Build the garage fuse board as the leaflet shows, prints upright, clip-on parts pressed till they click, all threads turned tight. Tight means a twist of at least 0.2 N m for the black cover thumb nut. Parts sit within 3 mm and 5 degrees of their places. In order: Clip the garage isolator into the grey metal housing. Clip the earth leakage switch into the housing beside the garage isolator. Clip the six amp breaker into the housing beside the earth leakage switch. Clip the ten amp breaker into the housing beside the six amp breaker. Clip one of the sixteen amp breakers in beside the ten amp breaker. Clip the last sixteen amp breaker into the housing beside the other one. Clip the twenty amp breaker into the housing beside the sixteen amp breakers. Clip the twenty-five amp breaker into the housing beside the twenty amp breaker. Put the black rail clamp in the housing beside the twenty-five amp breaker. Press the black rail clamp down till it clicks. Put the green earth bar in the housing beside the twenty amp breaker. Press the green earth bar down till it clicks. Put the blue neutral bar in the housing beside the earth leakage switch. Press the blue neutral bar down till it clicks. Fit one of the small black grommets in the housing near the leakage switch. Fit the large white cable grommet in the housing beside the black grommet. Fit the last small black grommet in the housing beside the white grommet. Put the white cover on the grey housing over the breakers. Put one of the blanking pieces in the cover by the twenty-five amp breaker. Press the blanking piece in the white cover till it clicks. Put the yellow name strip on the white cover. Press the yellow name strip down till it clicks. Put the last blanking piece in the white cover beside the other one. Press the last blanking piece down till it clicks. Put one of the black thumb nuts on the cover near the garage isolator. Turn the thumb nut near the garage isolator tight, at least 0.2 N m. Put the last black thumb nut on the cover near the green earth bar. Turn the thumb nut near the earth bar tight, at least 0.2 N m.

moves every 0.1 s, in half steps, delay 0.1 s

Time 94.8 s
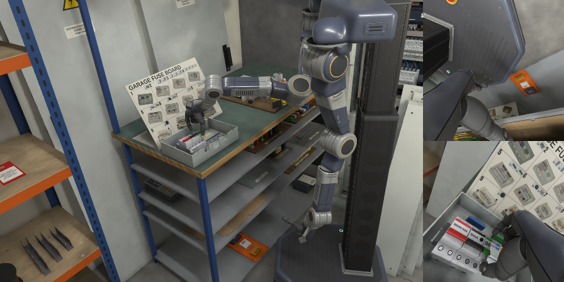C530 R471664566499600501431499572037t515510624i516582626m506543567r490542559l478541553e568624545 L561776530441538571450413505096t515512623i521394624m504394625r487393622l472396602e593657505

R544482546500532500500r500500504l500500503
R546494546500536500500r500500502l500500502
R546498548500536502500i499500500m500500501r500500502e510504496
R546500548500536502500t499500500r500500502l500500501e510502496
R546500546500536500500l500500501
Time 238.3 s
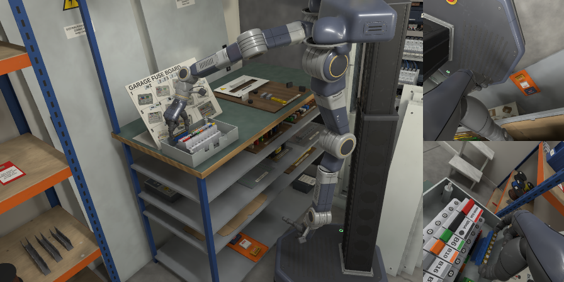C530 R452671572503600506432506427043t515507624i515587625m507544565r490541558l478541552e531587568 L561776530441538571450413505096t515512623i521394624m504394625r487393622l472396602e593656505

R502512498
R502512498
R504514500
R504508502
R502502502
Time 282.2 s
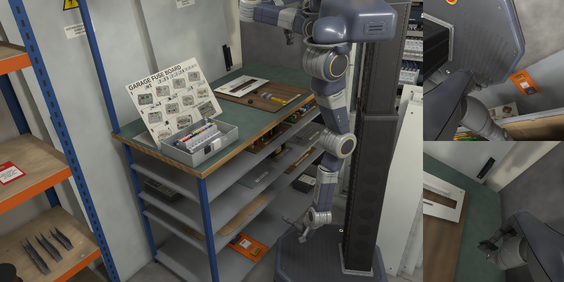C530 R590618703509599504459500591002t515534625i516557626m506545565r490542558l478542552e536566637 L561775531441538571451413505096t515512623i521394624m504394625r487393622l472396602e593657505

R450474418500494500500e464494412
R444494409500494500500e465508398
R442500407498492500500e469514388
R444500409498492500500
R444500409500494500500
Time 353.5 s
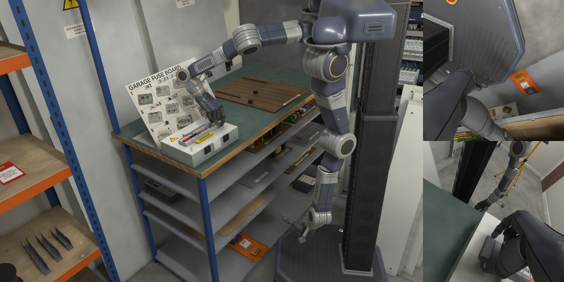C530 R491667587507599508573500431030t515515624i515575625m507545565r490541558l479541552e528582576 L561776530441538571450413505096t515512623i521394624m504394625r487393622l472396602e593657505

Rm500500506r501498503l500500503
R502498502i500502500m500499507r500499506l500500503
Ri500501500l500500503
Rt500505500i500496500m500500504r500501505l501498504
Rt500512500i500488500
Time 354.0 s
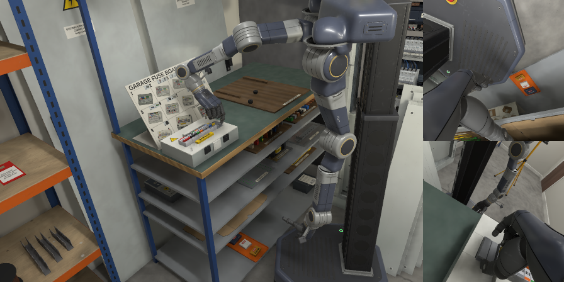C530 R491665587506600508573501431031t515514624i515578625m507543572r490540563l478541556e528581575 L561775530441538571450413505096t515512623i521394624m504394625r487393622l472396602e593656505

R504502500t500512500
Rt500507500l500500501
R502504500t500503499i501497499m500500499r500500499l500500499
Rt500501500i500498500m499500500r500499500l500500501
R502502500i500499500l500500501
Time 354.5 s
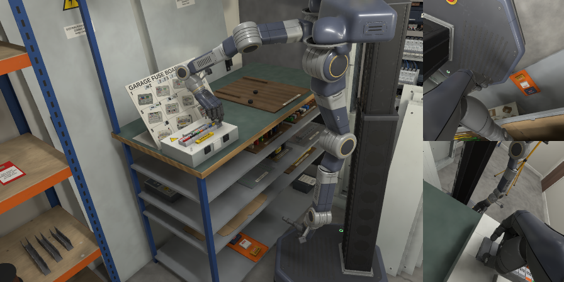C530 R491666587506600508573501431013t515527624i515566625m507544574r490541566l479539559e528581575 L561775530441538571450413505096t515512623i521394624m504394625r487393622l472396602e593656505

R502502500t500504499i500496499m500500498r500500498l500500499
R502504500t499500500i500501500m501500500r500501500l501500500
R502512500t500503499i500498500m500500499r500500499l500500499
R504522500t500505499i500496500m500500497r500500497l500500498
R504530502l501500497
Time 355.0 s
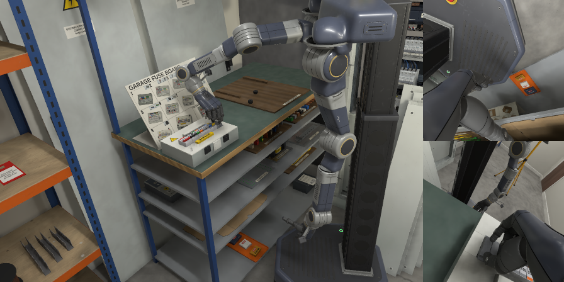C530 R491667586506600508573501431011t515528624i516564624m506544573r490540565l479539559e528582576 L561775530441537572451413505096t515512623i521394624m504394625r487393622l472396602e593656505

R502540502m500500497r500500497
R500544504m500500497r500500497l501501498
R500548504500500500500m500500497l500500498
hold
R498546506m500500497r499501498l500501498
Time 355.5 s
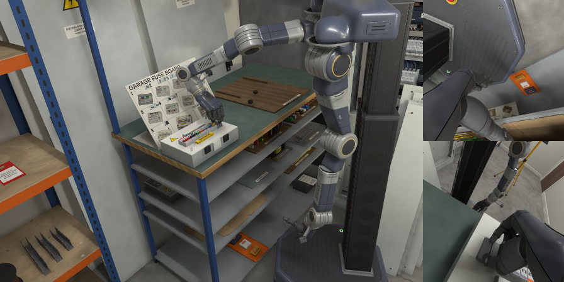C530 R491668586506600507573500431012t515525624i516561623m507544568r491540560l479539555e527584577 L561775530441537572451413505096t515512623i521394624m504394625r487393622l472396602e592656505

R498534506e502526496
R500520506e502514492
R500502504m500501499r500501499l500501499
R500488504
R502486500r500501499
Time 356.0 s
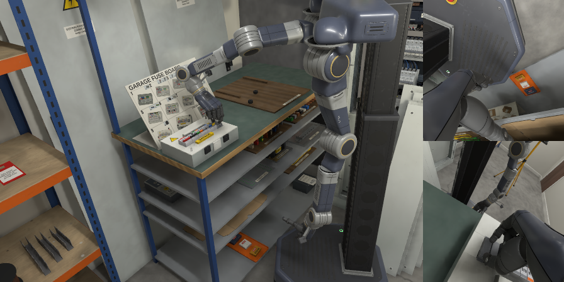C530 R491667587507599507573500431010t515528624i516562624m507544565r490541558l479541553e528584575 L561776530441538571450413505096t515512623i521394624m504394625r487393622l472396602e593657505

R504488498t500504499i500497499r500501499
Rt500503500
R504498500t499496502i499504502m499499510r500498509l501498507
Ri499505502m500499504r500499503l500499502
Rt500491502i500508502m500499507r500500502l500500502
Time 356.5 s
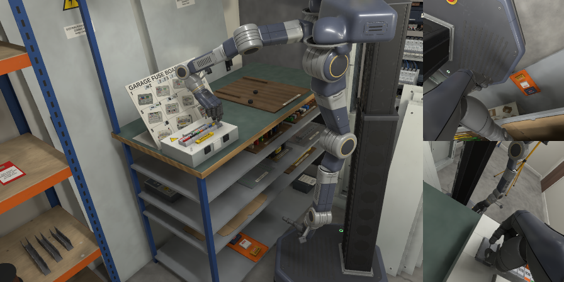C530 R491665587506600507573500431005t515532624i515562625m506543570r490540562l479540556e528582574 L561775530441538571451413505096t515512623i521394624m504394625r487393622l472396602e593656505

Rt500484502i501514502m499501520r500500501l500500501
Rt500471501i505530501m497527547
Rt500468499i505530500m498549549r500499503l501499503
Rt501476498i506521498m500552529r500500502l500500502
Rt501487497i504511498m502532507r500500502
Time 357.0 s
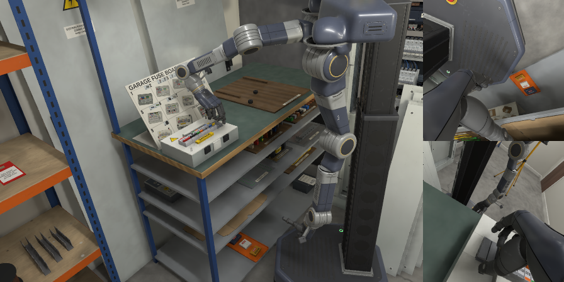C530 R491665587506600507573500431062t515503626i519592627m504567618r490540564l479539558e528582574 L561775530441538571450413505096t515512623i521394624m504394625r487393622l472396602e593656505

Rt500493498i503507498m502516500l500500501
Rm501511500
hold
hold
R506492506500504500500t500509501i500497500m500496499
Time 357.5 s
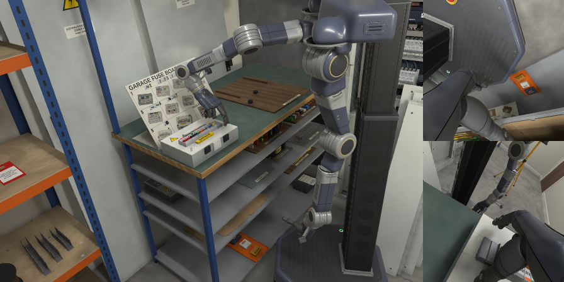C530 R491665587507600507573500431096t515488623i524603625m506606626r490540566l479539560e528582574 L561775530441538571450413505096t515512623i521394624m504394625r487393622l472396602e593656505

R511484517500506500500t500516501i500489500m500488499
R522484537498514502500t500515501m500488500
R533490558498522502500t500512500i500493498m500487500
R543494574498528502500t500513500i500491499m500487500e495474522
R546498582498532502500t500513500i500487500m500488500e493476532
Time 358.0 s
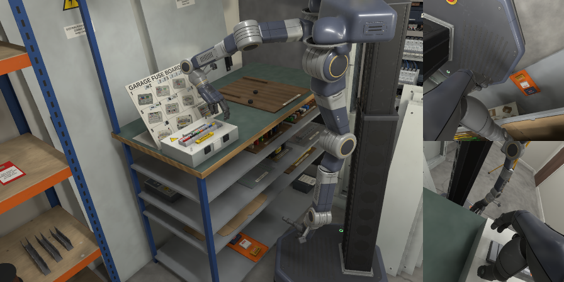C530 R495663594506600506565500424071t515505624i523591625m506592625r490540566l479539560e528578575 L561775530441538571450413505096t515512623i521394624m504394625r487393622l472396602e593656505

R548498584498534502500t500511500i500487500m500488500e490484538
R548498584500534502500t500503500i500490500m500490500e490488542
R546500582500532502500t500502500i500495500m500495500e490492548
R546500582500532502500t500499500i501500500m501500500e489498556
R548500582500532504500t500505499i500499500m500498500r500500499l500500499e491498560
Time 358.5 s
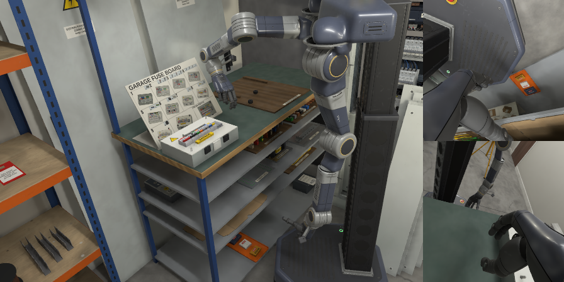C530 R509662619505600502535500406041t515518625i523575625m506575625r490540566l479539560e525573589 L561775530441538571451413505096t515512623i521394624m504394625r487393622l472396602e593657505

R548500582500532504500t500502500m500498500r500500501l501500500e493500564
R546498582500534502500t500503500r499500500e495504572
R548498582500534502500t500499500i500501500m500501500r500500501e499506572
R548500582500532504500i500499500m500500501e503508572
R548500580500532502500t500499500i500499500m500500501e508506578
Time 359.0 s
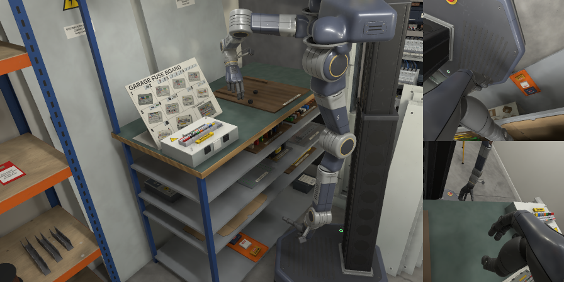C530 R520662640503600500506500400037t515521624i523574625m506573625r490540566l479539560e524573604 L561775531441538571451413505096t515512623i521394624m504394625r487393622l472396602e593656505

R546504580500532502500m500499500e512510579
R545512576502532504500e516514577
R535532560502524502500e517524567
R524548539500516502500
R513542519500508500500
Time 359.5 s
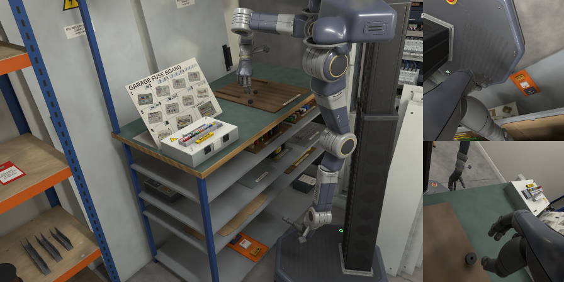C530 R532666661500600500477500403038t515520624i523573625m506573625r490540566l479539560e528577625 L561775531441538571451413505096t515512623i521394624m504394625r487393622l472396602e593657505

R506528504502504500500
R502512498
hold
hold
hold
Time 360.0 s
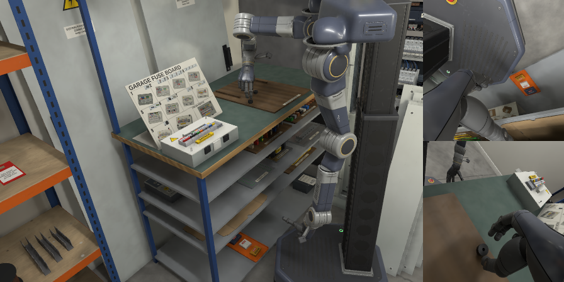C530 R534673664500600500473500404038t515520624i523573625m506573625r490540566l479539560e530582629 L561775531441538571451413505096t515512623i521394624m504394625r487393622l472396602e593657505

hold
R500500496
hold
R502498496
hold
hold
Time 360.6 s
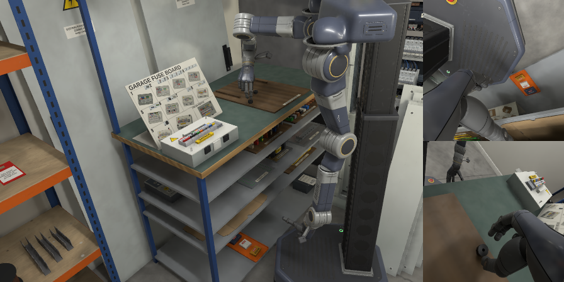C530 R534673664500600500473500404038t515520624i523573625m506573625r490540566l479539560e529582628 L561775531441538571451413505096t515512623i521394624m504394625r487393622l472396602e593657505

hold
R500498498500512500500
R500498498500526500500
R502498498500532500500
R502498498500534500500e504486508
R500498498500532500500
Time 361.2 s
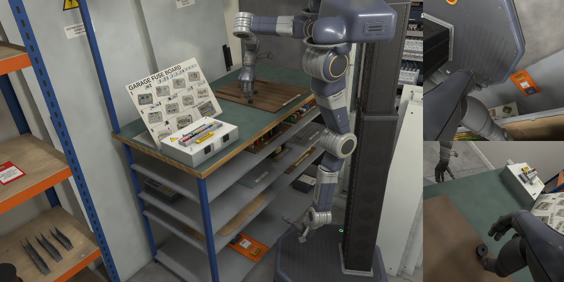C530 R534673664500600500458500409038t515520624i523573625m506573625r490540566l479539560e530581629 L561775531441538571451413505096t515512623i521394624m504394625r487393622l472396602e593657505

R500498498500528500500
R500498498500516500500
hold
hold
R502516498
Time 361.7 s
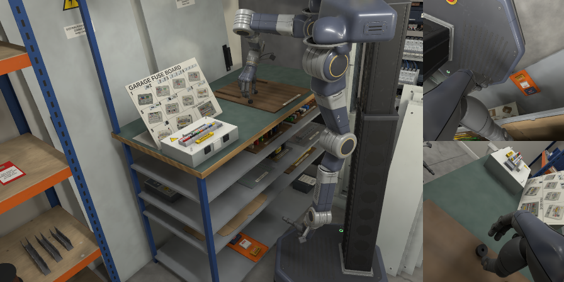C530 R533673664500600499441500419038t515520624i523573625m506573625r490540566l479539560e530579629 L561775531441538571450413505096t515512623i521394624m504394625r487393622l472396602e593657505

R502536498502498502500
R500540498
R500534498e498540494
R500520498
hold
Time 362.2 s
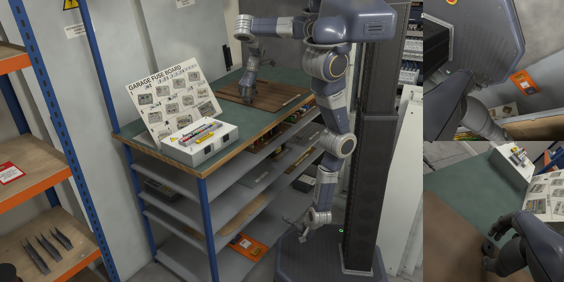C530 R533681664500600500441500419038t515520624i523573625m506573625r490540566l479539560e530586630 L561775531441538571450413505096t515512623i521394624m504394625r487393622l472396602e593657505

R502498498
hold
Rt500504500i500497500m500496500
Ri500496500m500495500
Rt500504500i500496500m500495500
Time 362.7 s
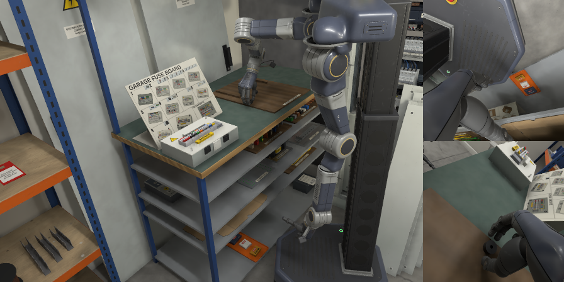C530 R533682664499600500441500419034t515522624i523571625m506571625r490540566l479539560e530587630 L561775531441538571451413505096t515512623i521394624m504394625r487393622l472396602e593657505

Rt500504500i500496500m500495500
Rt500504500i500496500m500495500
Rt500504500i500496500m500495500
Rt500504500i500496500m500495500
Rt500501500i500496500m500494500
